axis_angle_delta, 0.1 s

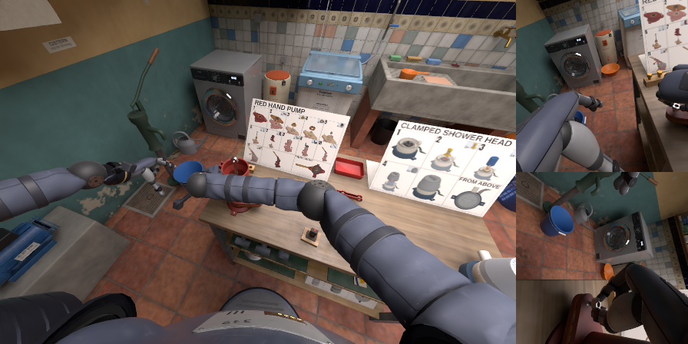R 522 193 77, 26 -34 -90, 82 58 1, 3, tips 15 34 124, 15 60 126, 7 45 65, -10 42 58, -22 41 53. L 487 371 147, 9 -37 -92, -100 -4 -8, 96, tips 16 12 123, 24 -105 125, 7 -107 125, -10 -40 66, -22 -39 60. Base. Head 5 50. Camera 127 7 647, 64 5 -77, 8 -100 0

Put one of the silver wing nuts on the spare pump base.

right position: 0.0 0.0 -0.6; rotation: 0.08 -1.00 -0.06 0.3; gripper: 0.1; thumb: 0.1 0.7 -0.2; index: 0.1 -0.8 -0.2; middle: 0.0 0.0 0.0; ring: 0.0 0.0 0.0; little: 0.0 0.0 0.0
left position: 0.0 0.0 0.0; gripper: 9.6; thumb: 0.0 0.0 0.1; index: 0.0 -0.2 0.0; middle: 0.0 -0.1 0.0; ring: 0.0 0.0 0.0; little: 0.0 0.0 0.0
base: 0.0 0.0 0.0
head: 0.1 0.0
